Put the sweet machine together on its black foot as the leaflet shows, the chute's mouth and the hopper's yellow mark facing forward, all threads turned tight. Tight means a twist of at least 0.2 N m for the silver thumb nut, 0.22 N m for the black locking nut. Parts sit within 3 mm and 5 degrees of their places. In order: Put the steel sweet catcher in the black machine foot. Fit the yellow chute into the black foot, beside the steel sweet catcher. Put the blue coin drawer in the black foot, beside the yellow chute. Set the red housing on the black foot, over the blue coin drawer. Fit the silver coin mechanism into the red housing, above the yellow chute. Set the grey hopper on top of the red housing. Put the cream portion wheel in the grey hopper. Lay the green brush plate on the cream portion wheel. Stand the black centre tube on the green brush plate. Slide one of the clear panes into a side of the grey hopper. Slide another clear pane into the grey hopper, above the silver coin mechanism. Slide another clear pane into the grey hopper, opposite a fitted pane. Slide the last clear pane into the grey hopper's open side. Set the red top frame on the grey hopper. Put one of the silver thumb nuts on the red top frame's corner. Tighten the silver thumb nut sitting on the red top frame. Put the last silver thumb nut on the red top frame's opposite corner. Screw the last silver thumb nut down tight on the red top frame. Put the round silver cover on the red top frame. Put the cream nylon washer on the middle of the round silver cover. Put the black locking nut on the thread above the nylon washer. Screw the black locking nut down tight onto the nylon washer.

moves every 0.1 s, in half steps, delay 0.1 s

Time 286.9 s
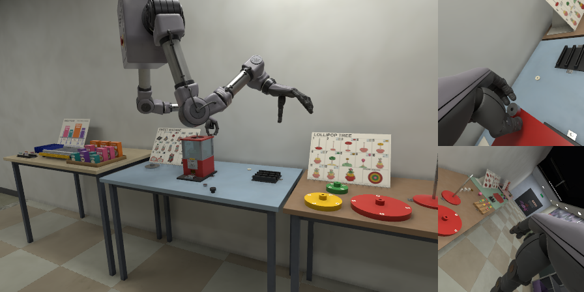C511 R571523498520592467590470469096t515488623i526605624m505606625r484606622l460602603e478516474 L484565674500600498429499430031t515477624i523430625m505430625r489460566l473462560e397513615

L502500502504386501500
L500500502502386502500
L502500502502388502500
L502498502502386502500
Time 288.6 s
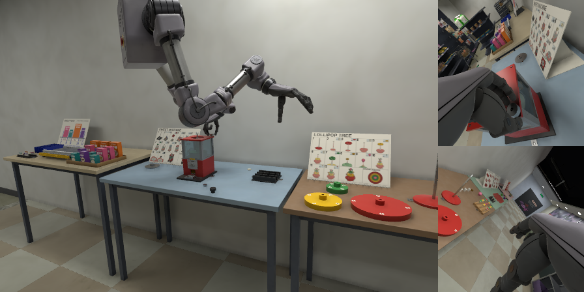C511 R571523498520592467590470469096t515488623i526605624m505606625r484606622l460602603e478516474 L484564675500600500598500480031t515476624i523430625m505431625r489460566l473462560e449505616

L500500500500516500500t500491500i499509500
L500500500500532500500t500497500i500504500m500505500
L500502500500564500500t500502500i500504500m500505500
L500502500500594500500t500496499m500502499
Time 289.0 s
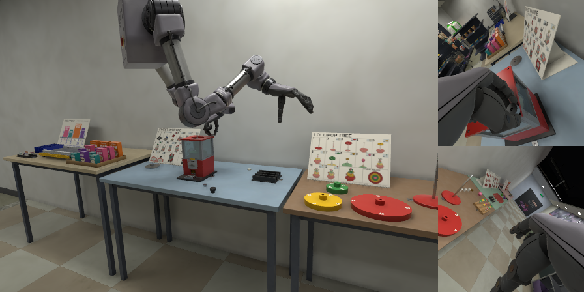C511 R572523498520592467590470469096t515488623i526605624m505606625r484606622l460602603e479516474 L484564675500600500593500463020t515472624i522437625m505436625r489460566l473462560e444509612

L500502498500610500500t501482495i499508498m500506497r500500498l500500498
L502500498500612500500t503470489i499513495m500510495r500500497
L500500498500612500500t503469487i499514494m500512494l500500497
L498500500500612498500t502471488i499514494m500514494r500500497
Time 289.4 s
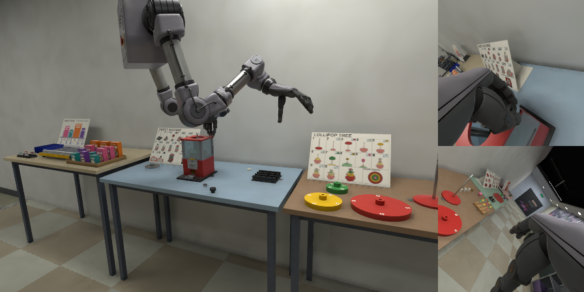C511 R571523498520592467590470469096t515488623i526605624m505606625r484606622l460602603e479516474 L485565675499600499538499408015t516468624i522439625m505437625r489460564l473462558e425516604

L498500500500614498500t501473489i499514495r500500497l500500498
L498500500500616498500t501474490m500513495l500500498
L498500500500616498500t501475490i499512496m500512495r500500497l500500498
L498500502500614498500t501477491i499511496m500511495l500500498
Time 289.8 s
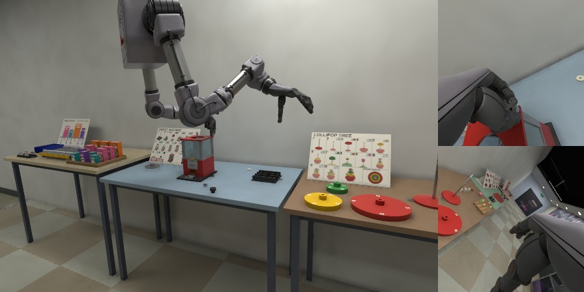C511 R571523498520592467590470469096t515488623i526605624m505606625r484606622l460602603e479516474 L485565674499600500457499410014t516468624i522440625m505438625r489460560l473462555e403515610

L498500502498612498500t501479492i499510496m500510496r500499497l500499498
L498500502498612498500t501480493i499509497m500509496l500499498
L498500502498616500500t500481494m500508497r500499498l500499498
L500500502498612500500i499508498r500499499l500499498
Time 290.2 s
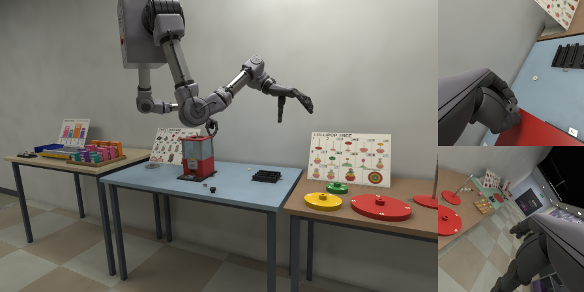C511 R571523498520592467590470469096t515488623i526605624m505606625r484606622l460602603e479516474 L484565674498600501402499480015t516469624i522440625m505438624r488459557l473461553e393506628

L499500504496614499500r500499499
L500500502496612499500r500499499l500499499
L500500502496614499500t500482494r500499499
L502500502496614499500m500507497
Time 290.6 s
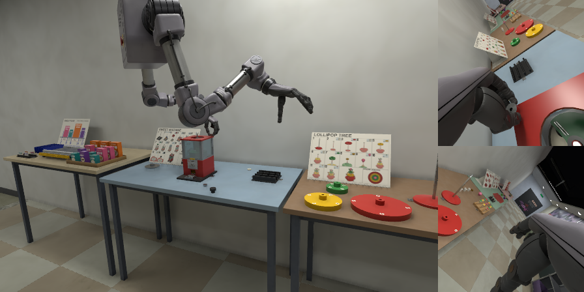C511 R571523498520592467590469469096t515488623i526605624m505606625r484606622l460602603e478516474 L484565674499600501419499559015t516469624i522440625m505438624r488457556l472460551e406500640

L501500504498616500500
L502500502498616500500
L504500501498614502500
L504500499497608504500t499482494i499510496m500509497
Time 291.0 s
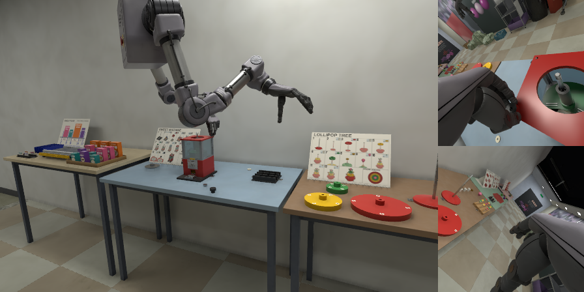C511 R571523498520592467590469469096t515488623i526605624m505606625r484606622l460602603e478516474 L483565675501600500490500599015t516468624i522439625m505437625r488457555l472460551e435496640

L504498497499568504500
L504498497500526502500
Lt500480493m500510496
hold
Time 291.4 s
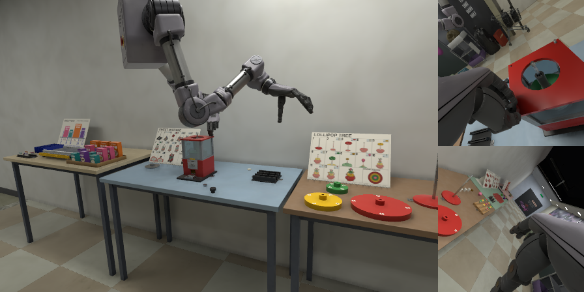C511 R571523498520592467590470469096t515488623i526605624m505606625r484606622l460602603e478516474 L483565675500600500520500598015t515468624i522440625m505437625r488457555l472460551e446493639

Lt500485495i499507497m500507497
L504500499500498500500t500495498i500502499m500503499
L502500498500494500500t500501500i500499500m500499500
L502500498500478500500
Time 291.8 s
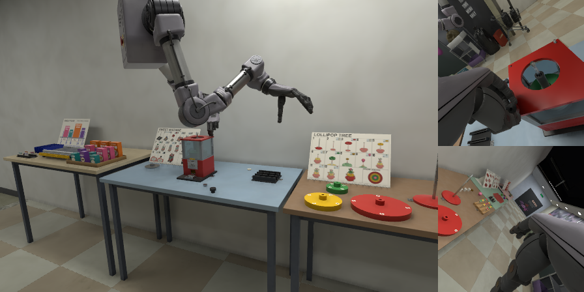C511 R571523498520592467590470469096t515488623i526605624m505606625r484606622l460602603e478516474 L483565675500600500518500598017t516470624i522438625m505437625r488457555l472460551e445493639

L502500498500460500500i500499500m500499500
L502500498500430500500t499500500m500499500
L502502498500404498500t500502500i500497500m500497500
L500500500500388498500t500506500i501494500m500495500r500501503l500501502
